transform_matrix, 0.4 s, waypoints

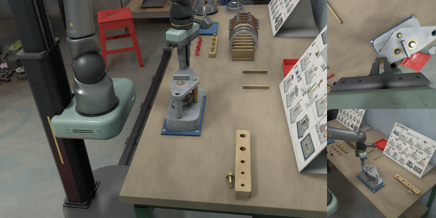R 389 -72 138, 0 0 -100, -41 -91 0, 12. Camera 550 -1071 638, -20 81 -55, 98 18 -9
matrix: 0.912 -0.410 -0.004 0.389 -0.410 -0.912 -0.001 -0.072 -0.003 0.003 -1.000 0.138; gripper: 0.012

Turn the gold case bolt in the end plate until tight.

matrix: 0.252 -0.968 -0.004 0.389 -0.968 -0.252 0.002 -0.072 -0.003 0.003 -1.000 0.137; gripper: 0.000
